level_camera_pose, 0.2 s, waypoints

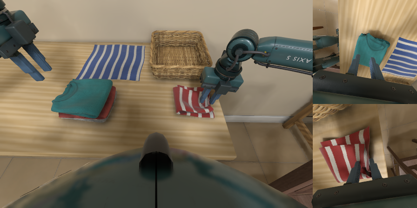R 181 400 333, -13 99 0, 99 13 -6, 26. L -293 243 297, 14 99 -1, 4 1 100, 28. Base. Head 0 52. Camera 425, 0 79 62, 100 0 0
R545600333487599500599513494026 L427561324514599499504501600028 B500500500 E500500

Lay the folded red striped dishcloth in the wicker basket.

R547600333486599500599514494026 L427561324514599498504502600028 E501500
